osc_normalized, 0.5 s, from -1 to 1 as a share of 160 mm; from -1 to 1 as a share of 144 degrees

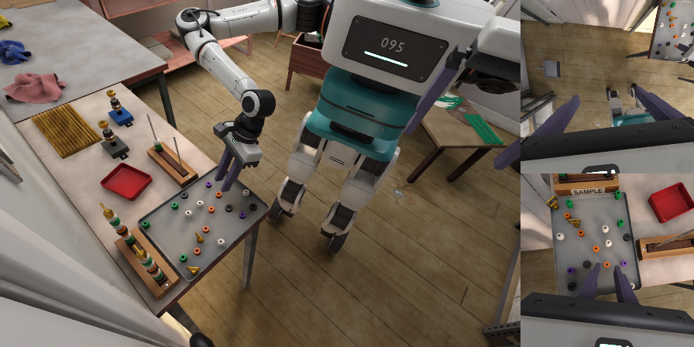R 461 -252 66, 33 -19 -93, -49 -87 0, 31. L 380 159 394, 0 0 -100, 0 -100 0, 128. Base. Camera 802 9 667, -56 -25 -79, -49 87 8

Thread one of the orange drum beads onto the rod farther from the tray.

[0.032, -0.009, -0.075, 0.000, 0.000, 0.000, 0.52, 0.000, 0.000, 0.000, 0.000, 0.000, 0.000, -1.00, 0.000, 0.000, 0.000]
